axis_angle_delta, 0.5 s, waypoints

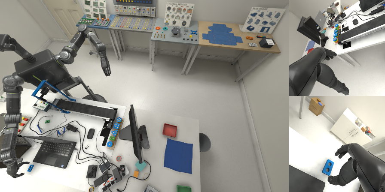R 571 -570 59, -1 0 -100, 70 -71 0, 65, tips 15 7 124, 23 87 125, 6 87 125, -10 41 66, -21 39 59. L 247 472 301, 1 0 -100, -91 42 -1, 96, tips 15 12 123, 21 -106 124, 4 -106 125, -13 -107 122, -28 -104 102. Base. Camera 1107 373 1163, -40 25 -88, 58 81 -3

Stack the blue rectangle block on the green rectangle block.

right position: 0.3 -0.2 -1.4; rotation: -0.21 -0.28 0.94 1.0; gripper: 5.8; thumb: 0.0 0.5 0.0; index: 0.0 -0.2 0.0; middle: 0.0 -0.2 0.0; ring: 0.0 -0.1 -0.1; little: -0.1 0.0 -0.1
left position: 0.0 0.0 0.0; rotation: -0.83 -0.55 -0.09 0.1
base: 0.0 0.0 0.0
